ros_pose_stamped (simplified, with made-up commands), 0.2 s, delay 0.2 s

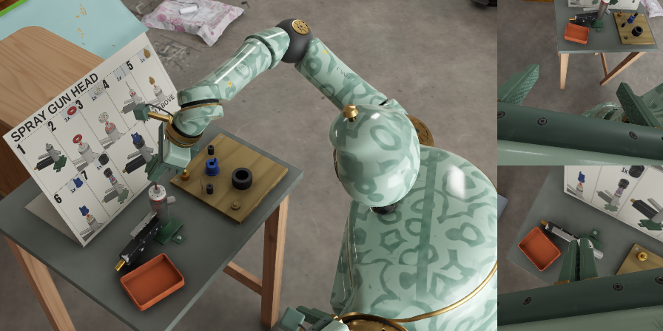R 603 -65 194, 46 18 -87, 36 -93 0, 3. L 276 272 317, 61 -45 -65, -59 -80 -1, 110. Base. Camera 213 651 1125, 17 -64 -75, -96 -27 1
right_pose: {position: {x: 0.6031, y: -0.0649, z: 0.1939}, orientation: {x: -0.951, y: -0.175, z: -0.251, w: 0.047}}
right_gripper: {position: 0.0027}
left_pose: {position: {x: 0.2762, y: 0.2720, z: 0.3167}, orientation: {x: 0.862, y: -0.286, z: 0.398, w: 0.128}}
left_gripper: {position: 0.1100}
base: {forward: 0.0000, left: 0.0000, turn_left: 0.000}

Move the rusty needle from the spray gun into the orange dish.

right_pose: {position: {x: 0.6008, y: -0.0558, z: 0.2264}, orientation: {x: -0.948, y: -0.215, z: -0.230, w: 0.040}}
right_gripper: {position: 0.0000}
left_pose: {position: {x: 0.2757, y: 0.2719, z: 0.3168}, orientation: {x: 0.862, y: -0.286, z: 0.398, w: 0.128}}
base: {forward: 0.0001, left: 0.0002, turn_left: 0.000}
